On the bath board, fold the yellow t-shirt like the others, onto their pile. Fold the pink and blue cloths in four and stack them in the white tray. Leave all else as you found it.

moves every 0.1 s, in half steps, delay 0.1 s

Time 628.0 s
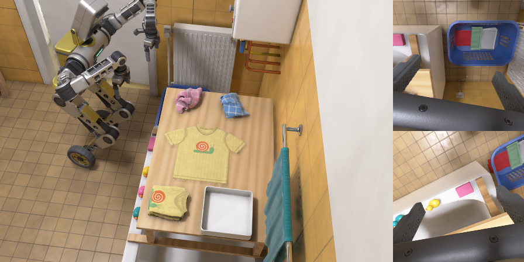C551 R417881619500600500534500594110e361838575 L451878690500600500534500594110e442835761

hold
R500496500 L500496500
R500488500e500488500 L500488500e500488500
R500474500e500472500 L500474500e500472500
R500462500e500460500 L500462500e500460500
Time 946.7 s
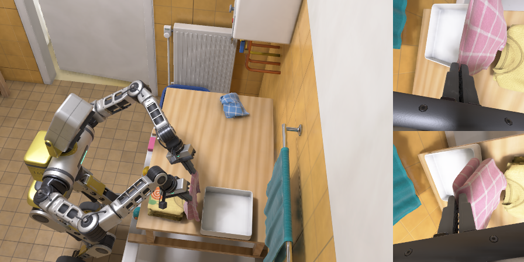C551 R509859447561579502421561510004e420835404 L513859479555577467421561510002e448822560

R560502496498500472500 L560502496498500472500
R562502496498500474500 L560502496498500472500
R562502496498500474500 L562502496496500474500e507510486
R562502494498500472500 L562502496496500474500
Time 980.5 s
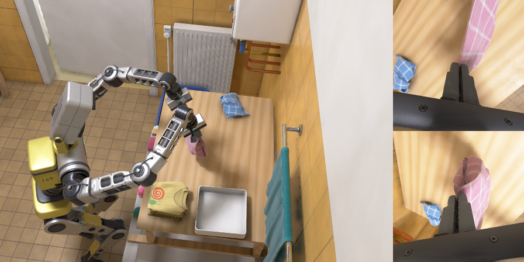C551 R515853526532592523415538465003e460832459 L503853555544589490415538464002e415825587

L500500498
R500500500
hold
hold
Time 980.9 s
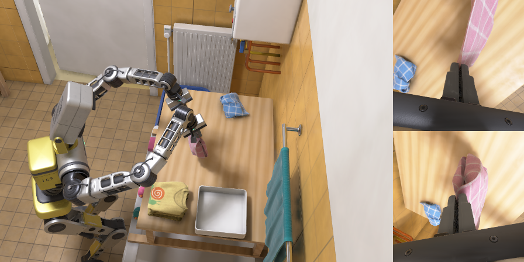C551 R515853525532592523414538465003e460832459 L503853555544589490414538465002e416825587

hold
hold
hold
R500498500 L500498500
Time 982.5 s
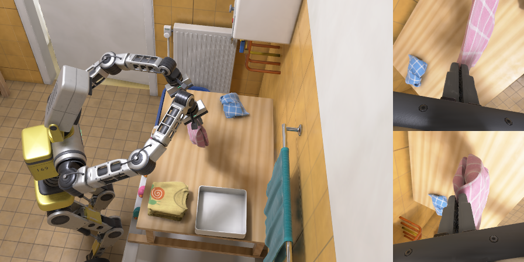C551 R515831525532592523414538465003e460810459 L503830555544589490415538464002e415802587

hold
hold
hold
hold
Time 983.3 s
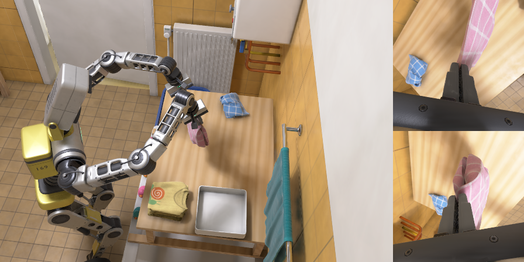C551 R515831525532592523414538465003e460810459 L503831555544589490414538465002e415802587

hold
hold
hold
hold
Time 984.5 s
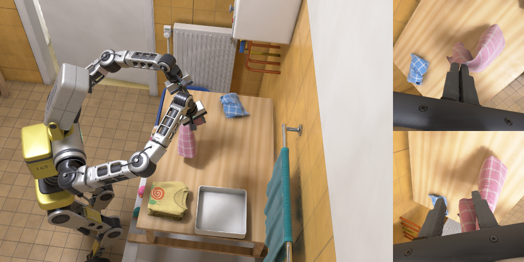C551 R512830519532592523414538465040e460810451 L502823557544589490414538465002e414799586

R467498474514504507500 L487448523500506500500
R472502492523506511500 L489464517500510500500
R474508502529506516500 L491474513500512500500
R474512504529506516500 L493476514500512500500
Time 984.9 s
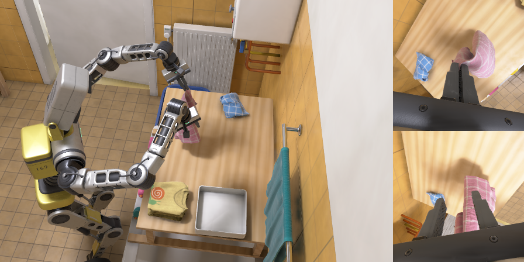C551 R506830516528590533412538472040e460814440 L500815561543589487413538469002e413797585

R474516504529506514500 L493476512500512500500
R474520504529506514500 L491478510500512500500
R476524503531508516500 L491480510500512500500
R476526503531508516500 L493482510500512500500
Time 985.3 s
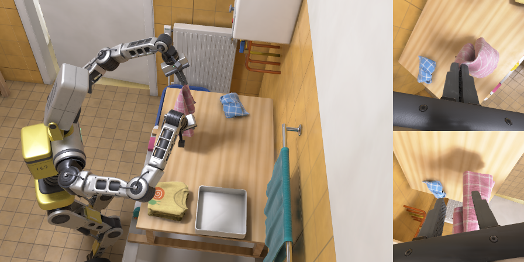C551 R501834517521583551407533485040e460822430 L498810564542589483410538477002e413796584

R476532503529506514500 L493484510500512500500
R476536505529506514500 L493484510500512500500
R478540505529506514500 L496486508500512500500
R478544505529506514500 L498488506502512500500
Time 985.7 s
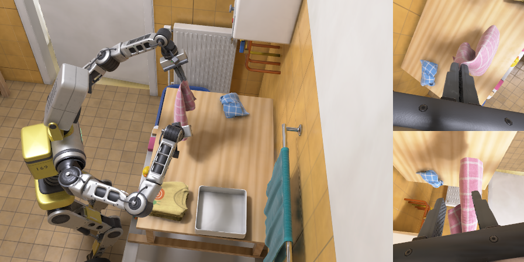C551 R495842518516570570403524498040e457832420 L496806566540589479409538486002e413796581

R478548505529508514500 L496490506502512500500
R478552505531508514500 L496490506500512500500
R480556505531506514500 L498490506500512500500
R482562505529506514500 L498494502500510500500e518502441
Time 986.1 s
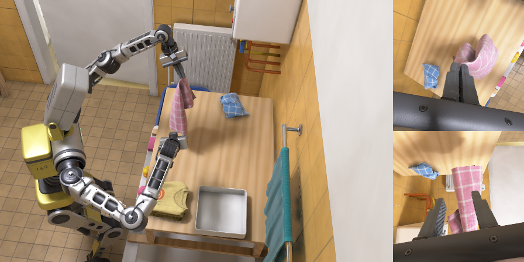C551 R491851519514556582401515507040e452842411 L496804567538589476408538494002e416795575

R482566507529506514500 L496498500500506500500e512500461
R481566509529506514500
R486558507523506511500 L498502502500502500500
R492544504515504509500 L500502500500504500500e497500518
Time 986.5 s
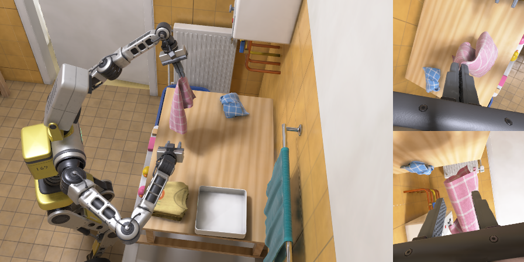C551 R487866521514538592401502514040e447852406 L495803568537589475408538498002e417796570

R496524502508502504500 L498502498500504500500
L498500502
hold
hold
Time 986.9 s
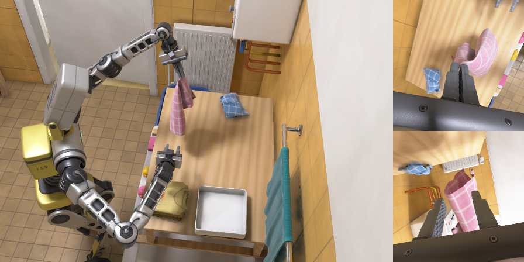C551 R486870521514534593401500515040e446854406 L495804568537589474407538500002e416796573

hold
L500500500
hold
hold
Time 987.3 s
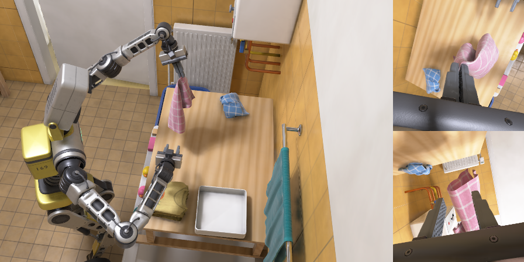C551 R486869521514535593401500515040e446854406 L495804567537589474407538500002e416796573

hold
hold
hold
hold
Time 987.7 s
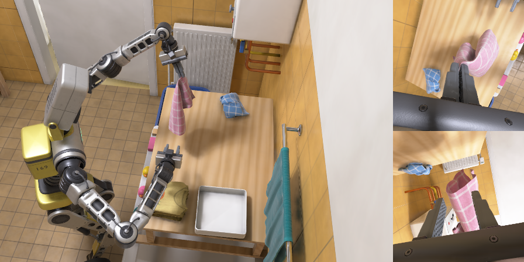C551 R486869521514535593401500515040e446854406 L495804567537589474407538500002e416796573

hold
hold
hold
hold
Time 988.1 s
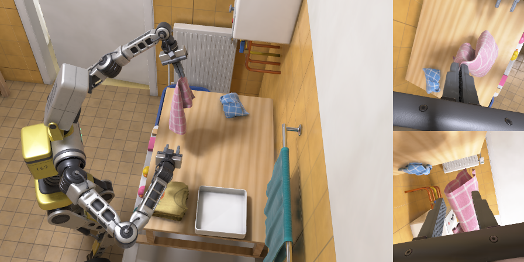C551 R486869521514535593401500515040e446854406 L495804567537589474407538500002e416796573

hold
hold
hold
hold
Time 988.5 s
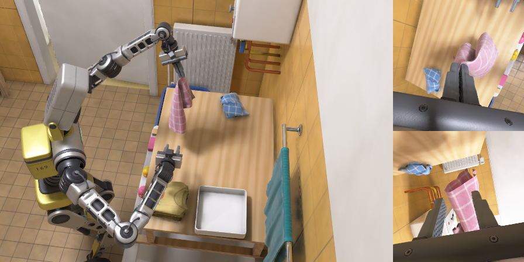C551 R486869521514535593401500515040e446854406 L495804567537589474407538500002e416796573

hold
hold
hold
hold
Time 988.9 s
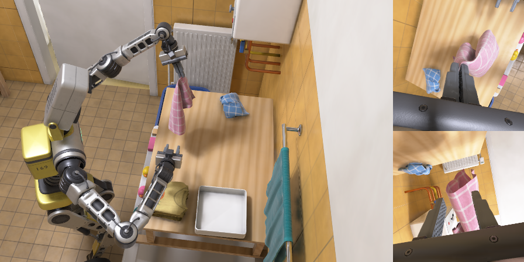C551 R486869521514535593401500515040e446854406 L495804567537589474407538500002e416796573

hold
hold
hold
hold
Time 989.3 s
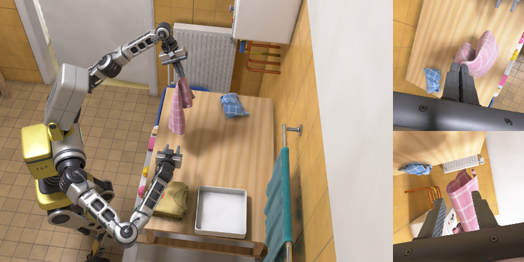C551 R486869521514535593401500515040e446854406 L495804567537589474407538500002e416796573

hold
hold
hold
hold
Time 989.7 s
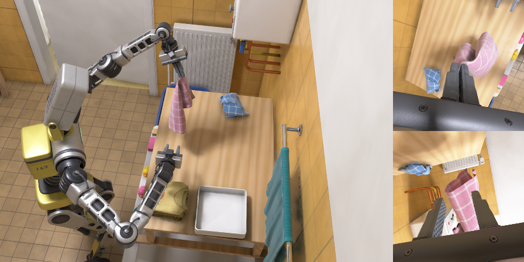C551 R486869521514535593401500515040e446854406 L495804567537589474407538500002e416796573

hold
hold
hold
hold
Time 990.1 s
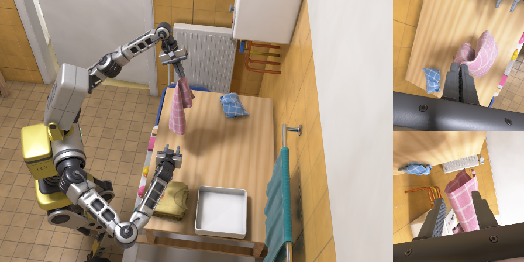C551 R486869521514535593401500515040e446854406 L495804567537589474407538500002e416796573

hold
R500496500502498500500 L500502500500506500500
R500494500504498500500 L498504498502514498500e497500510
R502492502504496500500 L494506496502520498500
R502488502506494498500 L490508495502526496500
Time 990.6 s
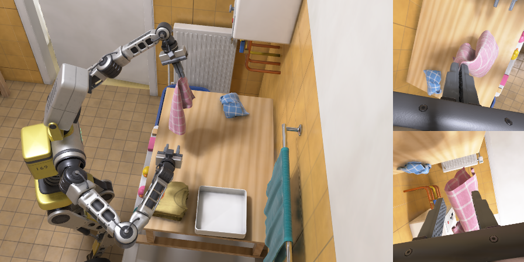C551 R486869521513533594401499514040e446855406 L495804567536589473408539506002e416796575

R500488502506492500500 L490510493502528496500
R502488500506494500500 L490512495502528496500
R502486500506494500500 L490510493502530496500
R502488502506494500500 L490510493502530496500
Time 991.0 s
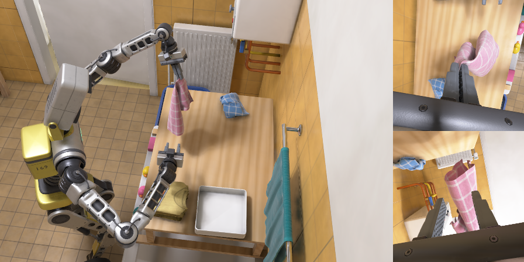C551 R487866521508529595400499509040e446857407 L493806566532589467412541525002e414797581

R502486502506494500500 L490510493502528496500
R500488502504494500500 L490510493502528496500
R502488500504494498500 L490510495502528496500
R502488500506492500500 L490510493502528496500
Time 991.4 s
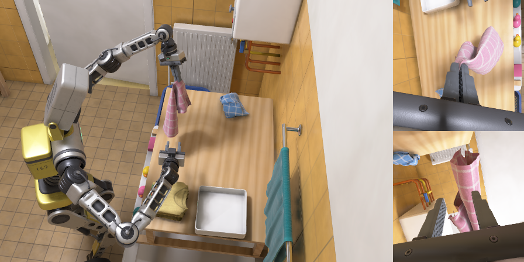C551 R487863522504525597400499504040e446858408 L491808565527589462421543544002e415798584

R502488502506492500500 L490510493502528496500
R500488502506494500500 L490510493504530496500
R500488502506494500500 L490510495504530494500
R502488500506494500500 L490512493502528496500
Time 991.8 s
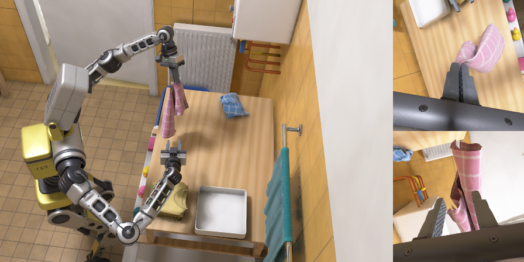C551 R487860522498521598400499498040e447860410 L488811563521589459436544563002e415800585

R502486502506494498500 L492512496502528496500
R502486502506494498500 L492510494502528496500
R502488500504494500500 L490510493502528496500
R500488502504494500500 L488510493502528496500
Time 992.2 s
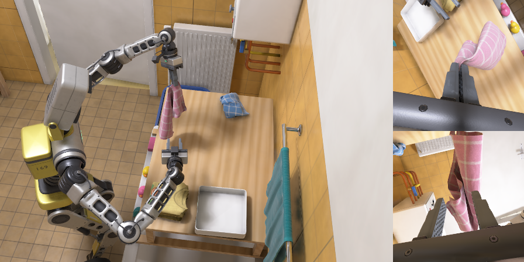C551 R487857522494517598400499494040e448862412 L486813562515589457452545575002e416801584

R500488502506494500500 L490510493504530496500
R502488502506494500500 L490510493504528496500
R502488500506492500500 L490512493502528496500
R502486502506492500500 L490510495502528496500
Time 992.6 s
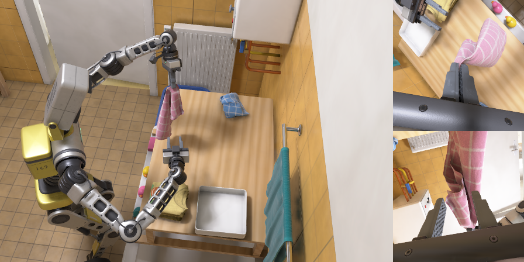C551 R488855522489513599401500489040e449863414 L485815561509590456468544584002e417802583

R500488502506494500500 L490510495502528496500
R502488500506494500500 L490510493502528496500
R500490500 L492508496502524496500
R502492502502496500500 L496506496502516498500
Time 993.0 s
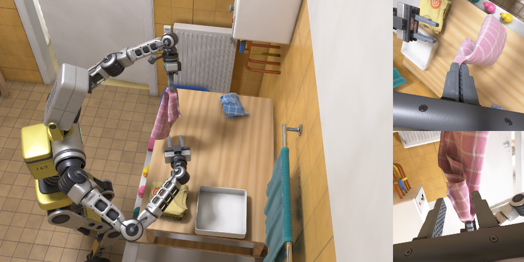C551 R488853523484509598401500484040e450864416 L483817560503590456488544589002e418803582

L496504498502508500500
hold
L500500502
hold
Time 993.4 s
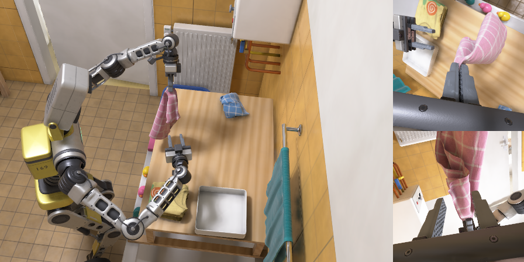C551 R488852523483508598401500483040e450864417 L482818559501590457493543590002e418803581

hold
hold
hold
hold
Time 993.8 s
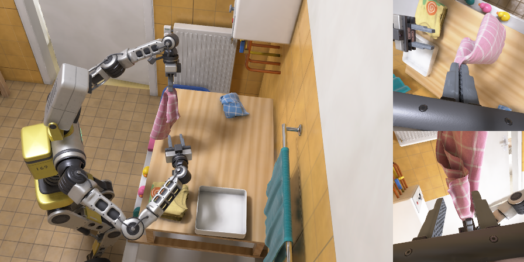C551 R488852523483508598401500483040e450864417 L482818559501590457493543590002e418803581

hold
hold
hold
hold
hold
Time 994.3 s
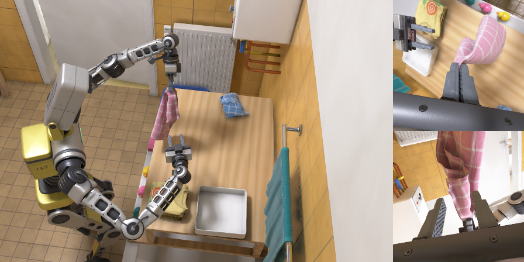C551 R488852523483508598401500483040e450864417 L482818559501590457492543590002e418803581

hold
hold
hold
hold
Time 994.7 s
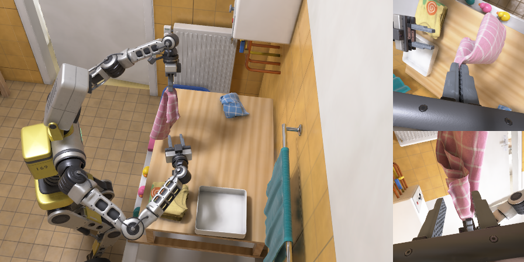C551 R488852523483508598401500483040e450864417 L482818559501590457492543590002e418803581

R505500486502496500532 L498500496502502496500
R512502469502490500500 L495500490504506494500
R519504451502482500500 L491502481504508494500
R522502441504476500500 L489502477506510492500
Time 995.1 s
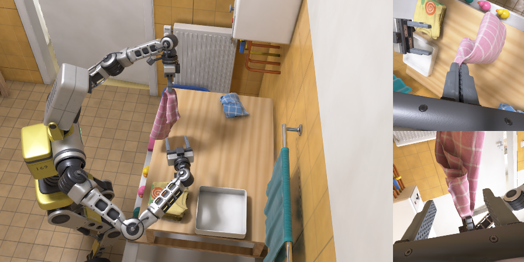C551 R490852517476507597403500476072e451864417 L481818557502591459497541591002e417803585

R521502445504474502500 L487502475509512490500
R517502453504474502500 L485502475509510490500
R512504465504474500500 L486502473507510490500
R507504478502476500500 L484502471507512490500
